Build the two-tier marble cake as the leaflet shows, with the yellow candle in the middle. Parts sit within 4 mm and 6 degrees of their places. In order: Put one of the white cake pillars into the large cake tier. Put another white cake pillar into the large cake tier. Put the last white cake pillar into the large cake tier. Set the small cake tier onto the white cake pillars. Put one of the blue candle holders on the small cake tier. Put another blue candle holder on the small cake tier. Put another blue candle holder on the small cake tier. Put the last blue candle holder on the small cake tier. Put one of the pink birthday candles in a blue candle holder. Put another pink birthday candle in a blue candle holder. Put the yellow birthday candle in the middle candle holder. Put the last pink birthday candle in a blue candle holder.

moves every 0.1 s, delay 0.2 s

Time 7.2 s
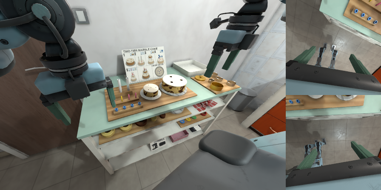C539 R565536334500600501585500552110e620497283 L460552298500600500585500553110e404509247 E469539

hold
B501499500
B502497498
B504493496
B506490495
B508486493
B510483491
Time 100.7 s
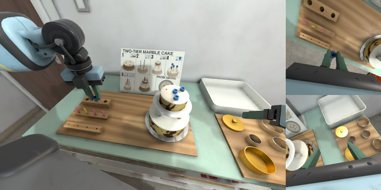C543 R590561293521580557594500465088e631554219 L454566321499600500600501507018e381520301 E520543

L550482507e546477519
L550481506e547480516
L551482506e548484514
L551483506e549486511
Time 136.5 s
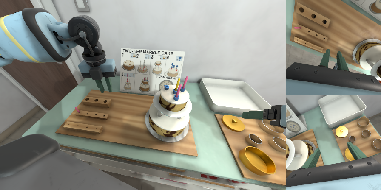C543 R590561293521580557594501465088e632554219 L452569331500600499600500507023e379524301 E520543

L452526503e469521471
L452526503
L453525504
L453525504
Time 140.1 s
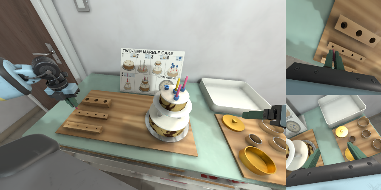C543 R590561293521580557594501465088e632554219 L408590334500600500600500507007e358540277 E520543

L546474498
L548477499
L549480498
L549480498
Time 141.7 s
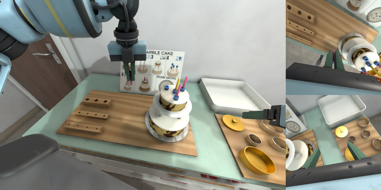C543 R590561293521580557594500465088e631554219 L490549332500600500600500507007e419506314 E520543

L552501498e550498500
L544503498e543500498
L535504498e535501497
L522503499
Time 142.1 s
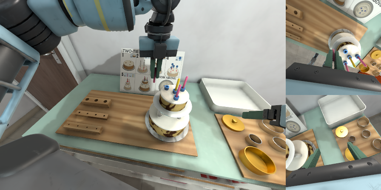C543 R590561293521580557594500465088e631554219 L513548331500600500600500507007e441505314 E520543

L511501500
L504500501
hold
hold
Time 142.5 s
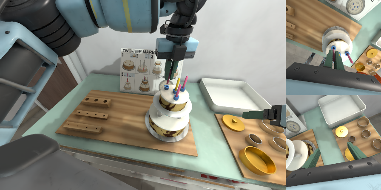C543 R590561293521580557594501465088e631554219 L521549330500600500600500507007e447505313 E520543

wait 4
L500501499
L500503499
L500505499
L499506500499500500500
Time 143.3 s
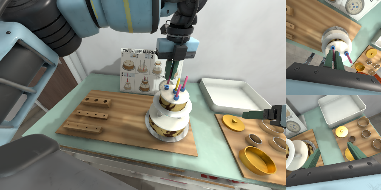C543 R590561293521580557594501465088e631554219 L521549330500600500600500507007e447505313 E520543

L499506500
L500506500
L500505500
L500505500
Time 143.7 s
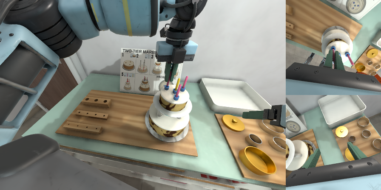C543 R590561293521580557594501465088e631554219 L521552330500600499600500507007e447506314 E520543

L500505500
L500506500
L500504501
L500502501
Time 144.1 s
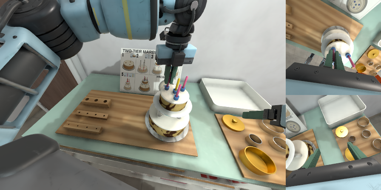C543 R590561293521580557594501465088e631554219 L521554330500600499600500507007e446507315 E520543

hold
hold
hold
L500500499500500500516
hold
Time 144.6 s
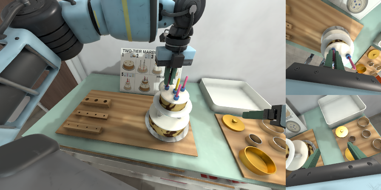C543 R590561293521580557594501465088e631554219 L521555330500600500600500507007e446508315 E520543

hold
hold
L500495501
L500486500
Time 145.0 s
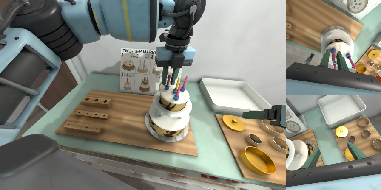C543 R590561293521580557594501465088e631554219 L521555330500600500600500507023e446508315 E520543

L500477500
L500469500
L491470497500500500517
L476477493e478485496
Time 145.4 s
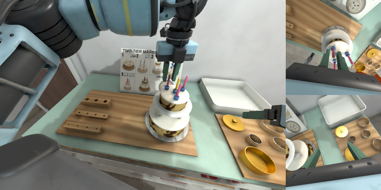C543 R590561293521580557594501465088e631554219 L521549330500600500600500507023e447506314 E520543

L461486491
L453494488
L454499488
L461500490
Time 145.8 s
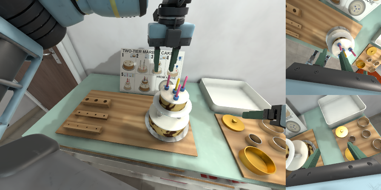C543 R590561293521580557594501465088e631554219 L512539328500600500600500507040e438500312 E520543

L472500493
L484499496
L493499498
hold
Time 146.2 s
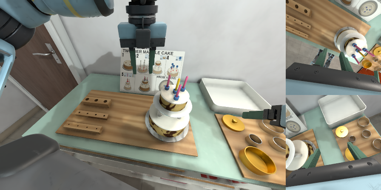C543 R590561293521580557594501465088e632554219 L495539323501600500600499507040e421501312 E520543

hold
hold
L500501500
hold
hold
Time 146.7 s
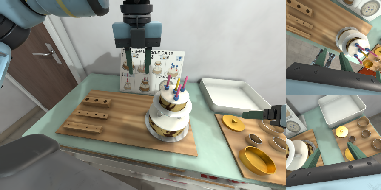C543 R590561293521580557594501465088e631554219 L493538323500600499600500507040e419501312 E520543

hold
hold
hold
hold
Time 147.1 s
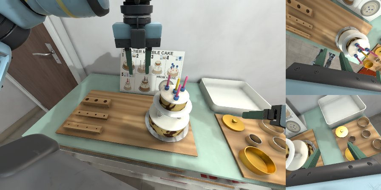C543 R590561293521580557594501465088e631554219 L493539323500600499600500507040e419502312 E520543

hold
hold
hold
hold
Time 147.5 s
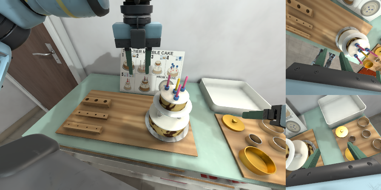C543 R590561293521580557594501465088e631554219 L493539323500600499600500507040e419502312 E520543

done
